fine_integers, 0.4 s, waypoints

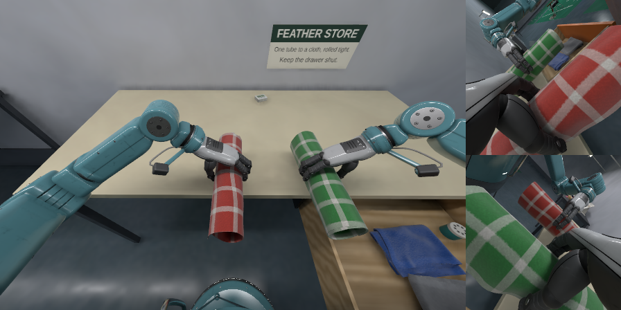R 424 -239 903, 0 15 -99, 0 99 15, 70, tips 15 0 124, 21 85 125, 4 85 126. L 424 12 903, 0 -14 -99, 1 99 -14, 69, tips 15 -5 124, 21 -89 125, 4 -90 125. Base. Head 0 49. Camera 185 0 1268, 66 0 -75, 0 -100 0
42405,-23869,90266,-39,-31331,-2306,6979,1504,23,12425,2076,8487,12519,410,8516,12550,42420,1243,90307,-103,-31324,2186,6910,1530,-527,12428,2142,-8914,12528,389,-8959,12545,0,0,0,22,8512

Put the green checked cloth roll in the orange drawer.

42357,-23877,90330,-37,-31339,-2308,5483,1526,1732,12492,2042,7486,12454,431,7910,12469,42372,1236,90371,-104,-31333,2184,5414,1606,-2100,12397,2127,-8018,12542,403,-8354,12453,-1306,-909,13,27,8511
